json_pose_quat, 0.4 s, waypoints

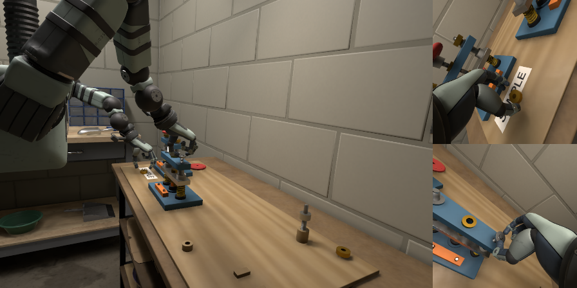R 428 -72 160, 5 14 -99, 99 -14 3, 9, tips 14 23 91, 15 53 92, 5 38 54, -8 36 48. L 392 262 43, 0 0 -100, -92 38 0, 42, tips 13 -12 105, 20 -67 105, 5 -67 105, -8 -34 56. Base. Camera 146 -787 353, 47 86 -19, 88 -47 6
{"right": {"position": [0.428, -0.072, 0.160], "rotation": [0.035, -0.751, -0.656, -0.066], "gripper": 0.009, "thumb": [0.014, 0.023, 0.091], "index": [0.015, 0.053, 0.092], "middle": [0.005, 0.038, 0.054], "ring": [-0.008, 0.036, 0.048]}, "left": {"position": [0.392, 0.262, 0.043], "rotation": [0.002, -0.555, 0.832, 0.000], "gripper": 0.042, "thumb": [0.013, -0.012, 0.105], "index": [0.020, -0.067, 0.105], "middle": [0.005, -0.067, 0.105], "ring": [-0.008, -0.034, 0.056]}, "base": [0.000, 0.000, 0.000]}

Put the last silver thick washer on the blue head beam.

{"right": {"position": [0.428, -0.072, 0.150], "gripper": 0.000, "thumb": [0.015, 0.029, 0.089], "index": [0.016, 0.049, 0.090], "ring": [-0.008, 0.035, 0.048]}, "left": {"gripper": 0.043, "index": [0.020, -0.066, 0.105]}}
